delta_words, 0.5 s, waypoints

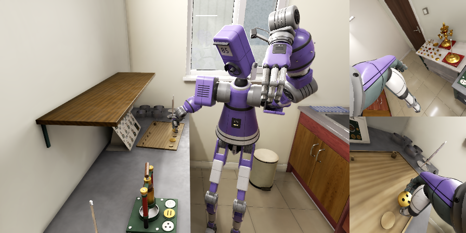R 9 744 1532, -1 100 2, -23 -2 97, 44, tips 15 16 125, 24 75 126, 7 75 125, -10 42 56. L 269 163 587, 0 100 0, 39 0 92, 96, tips 15 12 123, 21 -106 124, 4 -106 125, -13 -107 122. Base. Camera 783, 0 38 93, 100 0 0

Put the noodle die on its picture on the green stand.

R left 59 up 16 near 103 tipaway 2 ccw 7 tipleft 1 close 15t500512499i499494499m500494499r500500500 L right 0 B500500500
